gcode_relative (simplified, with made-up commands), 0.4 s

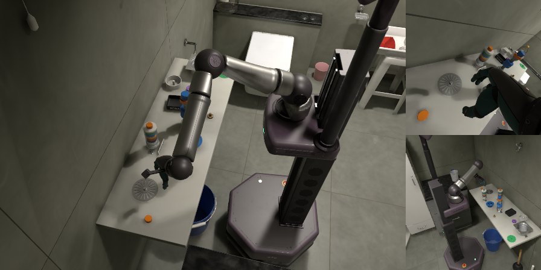R 526 289 963, 15 7 -99, 44 -90 0, 67, tips 15 6 124, 24 88 125, 6 87 126, -10 40 66, -21 39 60. Base. Camera 285 961 2070, 8 -63 -77, -99 -12 0

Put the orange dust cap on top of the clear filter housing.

G91 G1 X14.5 Y38.8 Z-28.6 A1.7 B-2.1 C15.1 S66.8
